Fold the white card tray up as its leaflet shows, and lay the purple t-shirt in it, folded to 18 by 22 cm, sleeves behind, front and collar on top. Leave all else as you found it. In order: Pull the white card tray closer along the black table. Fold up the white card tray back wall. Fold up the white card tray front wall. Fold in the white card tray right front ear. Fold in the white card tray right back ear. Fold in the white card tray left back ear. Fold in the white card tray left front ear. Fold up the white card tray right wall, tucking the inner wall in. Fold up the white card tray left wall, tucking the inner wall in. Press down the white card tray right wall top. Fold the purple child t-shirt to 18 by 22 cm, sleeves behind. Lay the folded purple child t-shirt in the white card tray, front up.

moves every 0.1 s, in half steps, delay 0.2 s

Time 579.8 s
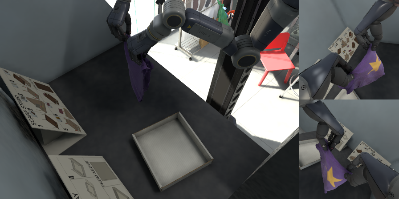C555 R470651436514599490443500418002t516533624i521550626m507551626r487547622l473549609e521633517 L485651411498599517600500509001t516468624i521451625m505452626r488453622l472451610e577641401

R548496496 L546496496
R546496494 L544496494
R540496490 L540498488
R533496485e514508489 L533498483
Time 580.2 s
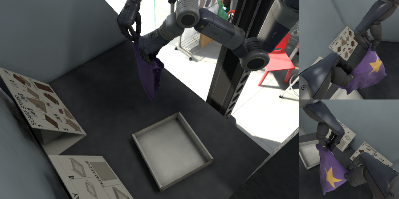C555 R480650435514599490443500418002t516533624i521550626m507551626r487547622l473549609e529633518 L495650410498599517600500509001t516468624i521451625m505452626r488453622l472451610e585644400

R527498477e507514478 L525498477
R521498469 L519498469
R513498463 L513498463
R506498460500502500500 L508498458
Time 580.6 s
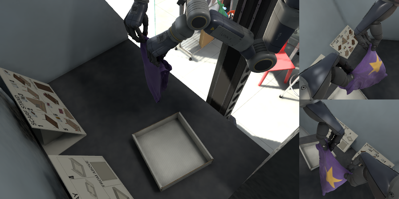C555 R487650431514599490443500418002t516533624i521550626m507551626r487547622l473549609e532634517 L501650406498599517600500509001t516468624i521451625m505452626r488453622l472451610e590645399

R504498456 L506498454
R502498454 L502498454
R500498452 L500498452500502500500
R500498452 L500498450
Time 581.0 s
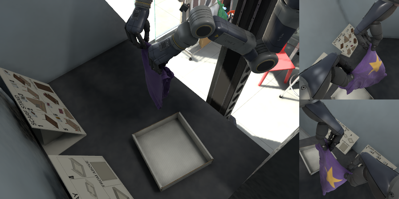C555 R488649422514598490442500418002t516533624i521550626m507551626r487547622l473549609e529639507 L502650396498599517600500509001t516468624i521451625m505452626r488453622l472451610e591645398

R500498452 L502500452
R502500454500502502500 L502500452
R504500454500502500500e563498383 L500498452
R500498454 L500498452
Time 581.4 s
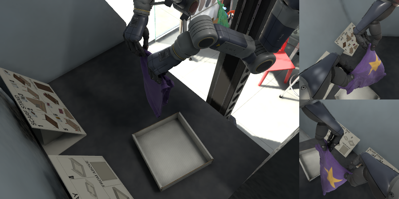C555 R487649411514598490442500419002t516533624i521550626m507551626r487547622l473549609e534645486 L502650386499599517600500508001t516468624i521451625m505452626r488453622l472451610e588644397

R498498454 L500498452
R498498454 L500498452500502500500
R498498454 L500500454
R500498454500502502500 L500500454
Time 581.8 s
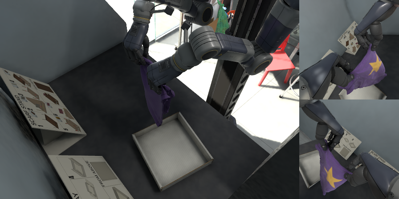C555 R487650400514598490442500419002t516533624i521550626m507551626r487547622l473549609e545643464 L501650374499598517600500508001t516468624i521451625m505452626r488453622l472451610e584643396

R500498454 L500498452
R500498454 L500496452
R500498454 L500498454
R498498454 L500500454
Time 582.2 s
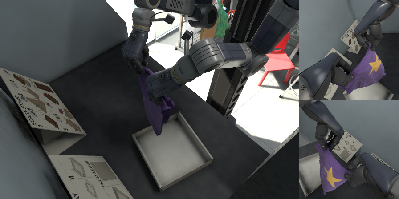C555 R486649389514599490441500419002t516533624i521550626m507551626r487547622l473549609e547640454 L501650364499598517600500507001t516468624i521451625m505452626r488453622l472451610e579642393

R498498454498502500500 L498498452500502500500
R500498454e506480462 L498498452
R500500454 L500498454
R500500454 L500498454e475486483
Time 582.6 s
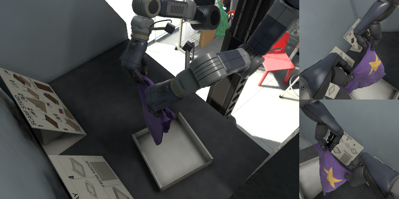C555 R486649378514599490440500420002t516533624i521550626m507551626r487547622l473549609e548637445 L500650353499598518600500506001t516468624i521451625m505452626r488453622l472451610e574640389

R500498456 L500498454e473484481
R498498456500502500500 L498498454
R498498454 L498498454
R498498456 L500498456498502502500
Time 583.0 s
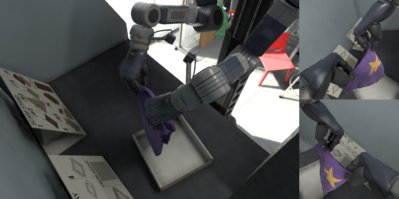C555 R486649367514599490440500420002t516533624i521550626m507551626r487547622l473549609e549632438 L500650342499598518600500506001t516468624i521451625m505452626r488453622l472451610e569637385

R499498474 L501498472
L502498492500500500500
hold
hold
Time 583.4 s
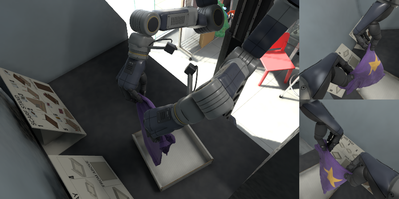C555 R485649359514599490440500420002t516533624i521550626m507551626r487547622l473549609e548629432 L499650333498598518600501505001t516468624i521451625m505452626r488453622l472451610e565634380

hold
hold
hold
hold
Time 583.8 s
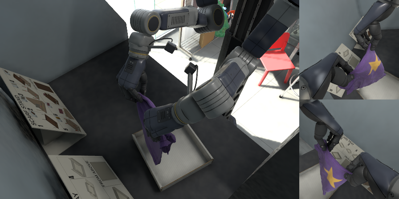C555 R485649360514599490440500420002t516533624i521550626m507551626r487547622l473549609e548629432 L500649334498598518600501505001t516468624i521451625m505452626r488453622l472451610e565634379

hold
hold
hold
hold
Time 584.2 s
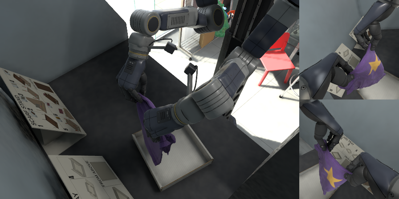C555 R485649359514599490440500420002t516533624i521550626m507551626r487547622l473549609e548629432 L499650334498598518600501506001t516468624i521451625m505452626r488453622l472451610e565634379

hold
hold
hold
hold
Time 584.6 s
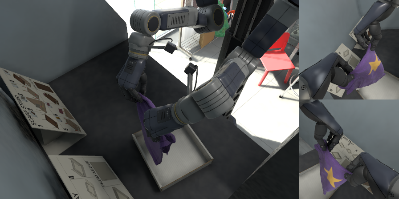C555 R485649360514599490440500420002t516533624i521550626m507551626r487547622l473549609e548629432 L499650334498598518600501506001t516468624i521451625m505452626r488453622l472451610e565634379

hold
hold
hold
hold
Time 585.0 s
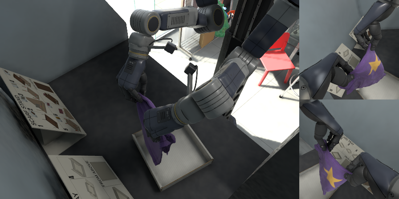C555 R485649360514599490440500420002t516533624i521550626m507551626r487547622l473549609e548629432 L499650334498598518600501506001t516468624i521451625m505452626r488453622l472451610e565634379

hold
hold
hold
hold
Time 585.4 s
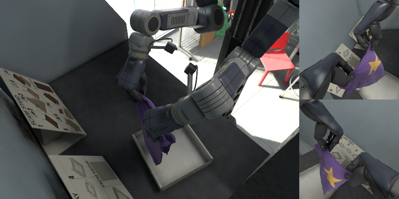C555 R485649360514599490440500420002t516533624i521550626m507551626r487547622l473549609e548629432 L499650334498598518600501506001t516468624i521451625m505452626r488453622l472451610e565634379

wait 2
R502500502 L500502502
R502512502e500512496 L500512502e498512498
R500530504e500530496 L502528504e498530498
R500542504e498540498 L502542504e498540500
R500546502e498542502 L500548502e500542500
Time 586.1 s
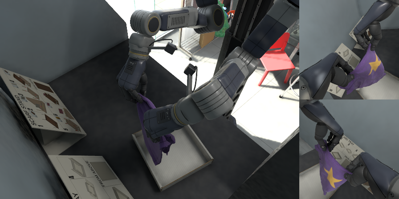C555 R485651359514599490440500420002t516533624i521550626m507551626r487547622l473549609e548630432 L499651334498598518600501506001t516468624i521451625m505452626r488453622l472451610e565635379

R500548502e498542502 L500548502e502540500
R502540504e498540500 L502538502e500538498
R502526504e500534492 L502524502e494534496
Re500518490 L502508502e492520496
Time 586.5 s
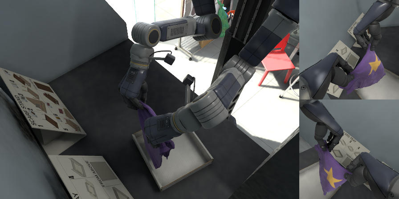C555 R485661359514599490440500420002t516533624i521550626m507551626r487547622l473549609e548639433 L499662334499598518600500505001t516468624i521451625m505452626r488453622l472451610e566645380

hold
hold
hold
hold
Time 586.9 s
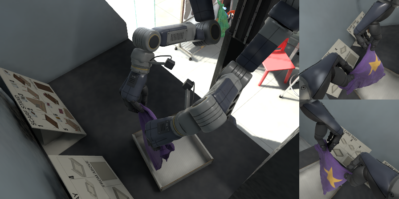C555 R485665359514599490440500420002t516533624i521550626m507551626r487547622l473549609e548644432 L499665334498598518600501506001t516468624i521451625m505452626r488453622l472451610e565650380

hold
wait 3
R494500500 L492500500
R486502497 L484502497
R482502497 L480502495
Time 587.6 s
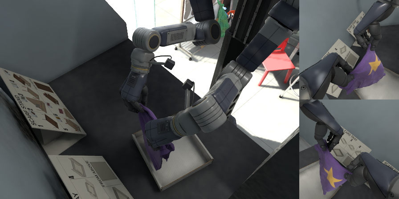C555 R485665359514599490440500420002t516533624i521550626m507551626r487547622l473549609e548644432 L499665334498598518600501506001t516468624i521451625m505452626r488453622l472451610e565649380

R482504497 L480502495498500498500
R484504497 L484502495
R490504498498500500500 L488504496
R496504500 L494504500
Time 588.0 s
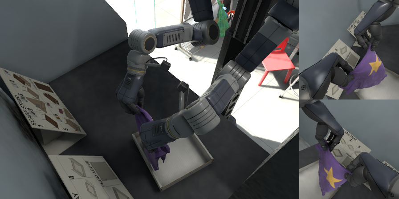C555 R481666358514599490440500420002t516533624i521550626m507551626r487547622l473549609e546643430 L495666332499599517600500505001t516468624i521451625m505452626r488453622l472451610e563648378

R500508504 L500506502
R504510506 L506508506
R508510506 L508510506
R510508508 L510510508
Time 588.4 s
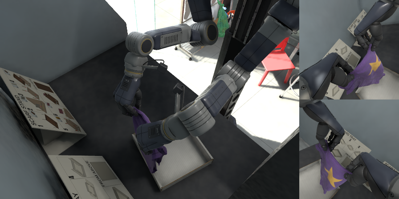C555 R480667357514598489440500420002t516533624i521550626m507551626r487547622l473549609e545643430 L493667332499599517600500505001t516468624i521451625m505452626r488453622l472451610e562647378

R512508510 L512508508
R512508510 L514506509
R514506509 L516506509
R514508511 L514508509
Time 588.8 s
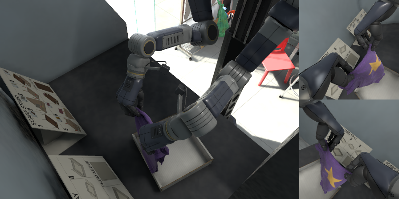C555 R482670359514598489440500420002t516533624i521550626m507551626r487547622l473549609e546645433 L495670333499599517600500506001t516468624i521451625m505452626r488453622l472451610e564649379

R514510511 L514508509
R514510509 L514512509
R516512509 L514512509
R514512509 L516512509
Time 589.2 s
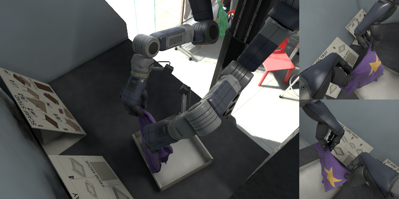C555 R485672360514598489439499420002t516533624i521550626m507551626r487547622l473549609e548647436 L498672334499599517600500506001t516468624i521451625m505452626r488453622l472451610e567651381

R514514511 L516514511
R514514511 L514514511
R514514511 L514514509
R516514509 L516514509
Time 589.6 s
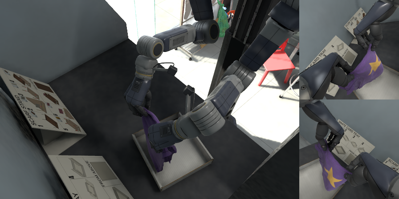C555 R488675362514598489440500420002t516533624i521550626m507551626r487547622l473549609e549649440 L502675336499599517600500506001t516468624i521451625m505452626r488453622l472451610e571653383

R514514509 L516514509
R514514509e508504512 L514512509
R514514509 L514512509
R516514511 L516514509
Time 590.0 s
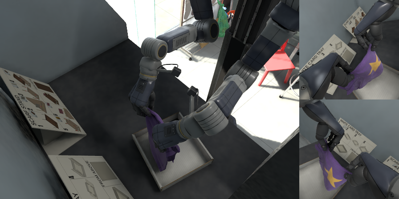C555 R491678363514598489440499420002t516533624i521550626m507551626r487547622l473549609e550651445 L505678338499599517600500506001t516468624i521451625m505452626r488453622l472451610e574655385

R514512511 L516514509
R514512509 L514514509
R514514509 L514514509
R514516511 L514514509
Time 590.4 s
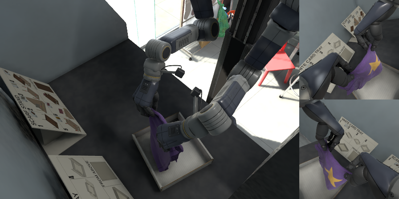C555 R494682365514598489440499420002t516533624i521550626m507551626r487547622l473549609e551653449 L508682339499599517600500506001t516468624i521451625m505452626r488453622l472451610e578657387

R516514509 L516514509
R516514509 L516512509
R514514509 L516514509
R514514509 L514514509
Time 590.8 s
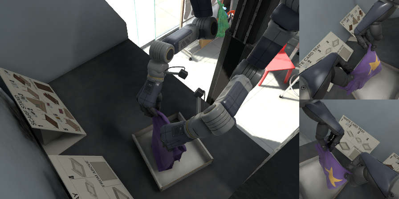C555 R498685367514598489440499420002t516533624i521550626m507551626r487547622l473549609e551655454 L511685341499599517600500506001t516468624i521451625m505452626r488453622l472451610e581658389

R514514511 L514514509
R514514511 L514514509
R514514509 L516514509
R516512509 L516514509
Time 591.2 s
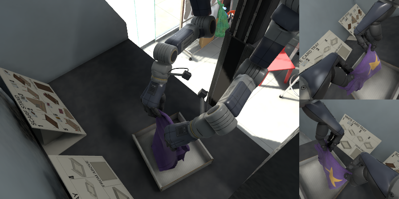C555 R501688368514598489440500420002t516533624i521550626m507551626r487547622l473549609e551657459 L514688343499599517600500506001t516468624i521451625m505452626r488453622l472451610e585659391

R516514509 L514514509
R514514509 L514512509
R514514509 L514514509
R514514511 L514514509
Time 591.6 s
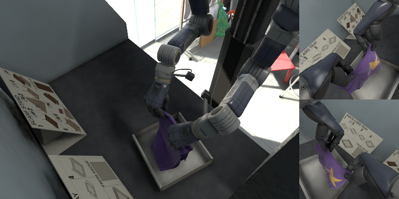C555 R504692370514598489439499420002t516533624i521550626m507551626r487547622l473549609e549658464 L518692344499599517600500506001t516468624i521451625m505452626r488453622l472451610e589660393

R514514509 L516514509
R514514509 L516514509
R516514509e479506525 L514514507
R516514511e475506525 L514514509
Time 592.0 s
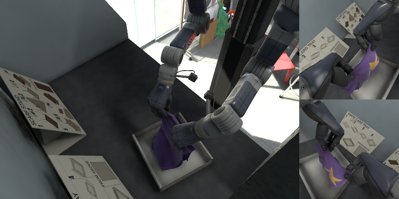C555 R507695372514598489439499420002t516533624i521550626m507551626r487547622l473549609e547659469 L521695346499599517600500506001t516468624i521451625m505452626r488453622l472451610e593661395

R514514511e479504523 L516514509
R514514509e481502519 L516514509
R514514509e481502519 L514512509
R514514509 L516514509500502500500
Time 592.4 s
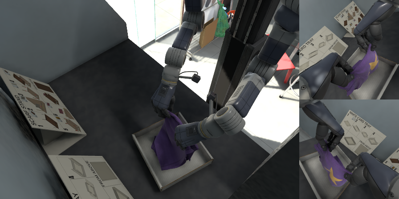C555 R510699374514598489439500420002t516533624i521550626m507551626r487547622l473549609e542660475 L524699348499599517600500506001t516468624i521451625m505452626r488453622l472451610e597661397

R516514509 L516514507
R516514509 L514514507
R514514509 L514512509
R508508508 L510508508
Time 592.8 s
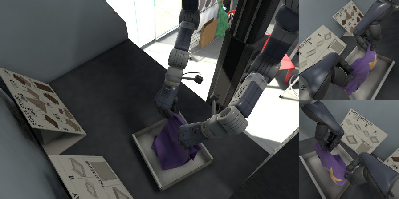C555 R514702375514598489439500420002t516533624i521550626m507551626r487547622l473549609e538661479 L527702349499599517600500505001t516468624i521451625m505452626r488453622l472451610e600661399

hold
hold
hold
L500498500
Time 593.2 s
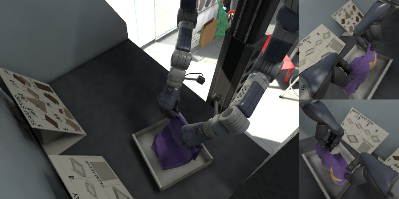C555 R515704376514598489440500420002t516533624i521550626m507551626r487547622l473549609e536661481 L529704351499599517600500505001t516468624i521451625m505452626r488453622l472451610e603661400

hold
R500500504
hold
hold
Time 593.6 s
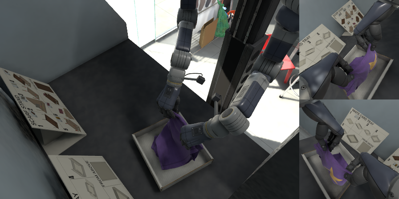C555 R515704376514598489439500420002t516533624i521550626m507551626r487547622l473549609e536661481 L529704350499599517600500505001t516468624i521451625m505452626r488453622l472451610e602661400

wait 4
R506498506 L506500506
R512498508 L512500508
R514500507 L514500509
R516500507 L514500509
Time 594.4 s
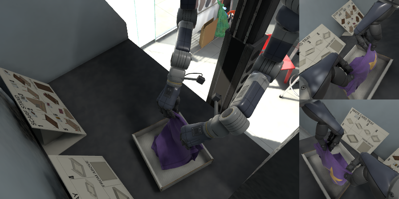C555 R516704377514598489439500420002t516533624i521550626m507551626r487547622l473549609e536661481 L529704351500599517600500505001t516468624i521451625m505452626r488453622l472451610e603661400

R514500507 L512500508
R510502508 L510502506
R504502504502500500500
R498504500 L500504500
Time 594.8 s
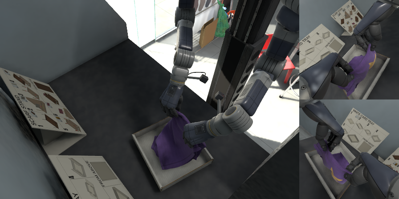C555 R519704378514598489439500420002t516533624i521550626m507551626r487547622l473549609e533661483 L532704352499599517600500505001t516468624i521451625m505452626r488453622l472451610e606661402

R494506498 L494506496
R490506496 L488506494
R486508495 L486508495
R484508493 L484508493
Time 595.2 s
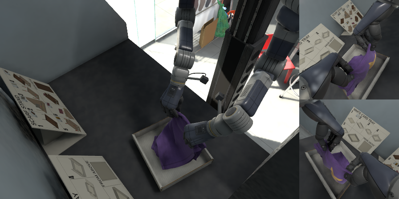C555 R519705378514599490439500420002t516533624i521550626m507551626r487547622l473549609e534661483 L532705352499599517600500505001t516468624i521451625m505452626r488453622l472451610e606661402

R482508493 L484508493
R484508493 L484508493
R484508493 L484508493
R484508495e504500488 L486508493
